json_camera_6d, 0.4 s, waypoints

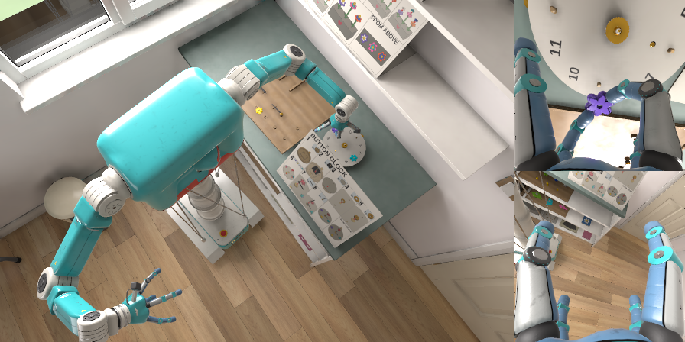R -272 368 1047, 65 -14 75, 34 93 -12, 126, tips 0 -73 123, 72 0 123, 0 72 123, -72 0 123. L 356 -188 1606, 0 31 95, 8 95 -31, 26, tips 0 20 111, 88 0 115, 0 -19 111, -87 0 116. Base. Camera 2346, 1 -32 -95
{"right": {"position": [-0.272, 0.368, 1.047], "rotation": [0.686, -0.330, -0.649, 0.336, 0.934, -0.121], "gripper": 0.126, "thumb": [0.000, -0.073, 0.123], "index": [0.072, 0.000, 0.123], "middle": [0.000, 0.072, 0.123], "ring": [-0.072, 0.000, 0.123]}, "left": {"position": [0.356, -0.188, 1.606], "rotation": [0.997, -0.074, 0.021, 0.077, 0.948, -0.309], "gripper": 0.026, "thumb": [0.000, 0.020, 0.111], "index": [0.088, 0.000, 0.115], "middle": [0.000, -0.019, 0.111], "ring": [-0.087, 0.000, 0.116]}, "base": [0.000, 0.000, 0.000]}

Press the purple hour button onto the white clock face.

{"right": {"position": [-0.273, 0.367, 1.047], "rotation": [0.686, -0.330, -0.648, 0.336, 0.934, -0.119], "gripper": 0.126, "thumb": [0.000, -0.073, 0.123], "index": [0.072, 0.000, 0.123], "middle": [0.000, 0.072, 0.123], "ring": [-0.072, 0.000, 0.123]}, "left": {"position": [0.360, -0.184, 1.613], "rotation": [0.999, -0.044, 0.018, 0.048, 0.949, -0.312], "gripper": 0.011, "thumb": [0.000, 0.017, 0.109], "index": [0.088, 0.000, 0.116], "middle": [0.000, -0.015, 0.108], "ring": [-0.089, 0.000, 0.114]}, "base": [0.000, 0.000, 0.000]}
